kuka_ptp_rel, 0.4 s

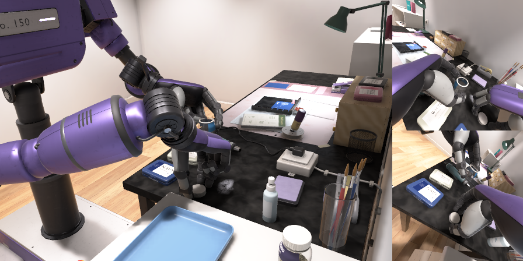R joints 61 8 -46 69 71 -81 -49, 820 18 27, 0 0 -100, 0 100 0, 57, tips 26 40 218, 41 123 220, 11 123 219, -17 70 116, -37 68 105. L joints 30 24 -46 130 -18 -98 122, 753 183 138, 68 -40 -61, -50 -87 0, 49, tips 27 -44 217, 42 -120 219, 11 -119 219, -17 -75 98, -39 -74 89. Torso joints 398. Camera 1272 -628 575, -51 75 -42, 84 54 -5

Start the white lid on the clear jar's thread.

R: PTP_REL {A1 -0.04, A2 -0.02, A3 -0.01, A4 -0.09, A5 -0.02, A6 0.06, A7 -0.08}
R: GRIP(50.7)
R: SET_thumb({thumb_x 0.2, thumb_y 4.9, thumb_z -0.3})
R: SET_index({index_x 0.0, index_y -6.3, index_z -0.1})
R: SET_middle({middle_x 0.3, middle_y -4.8, middle_z 0.2})
L: GRIP(34.3)
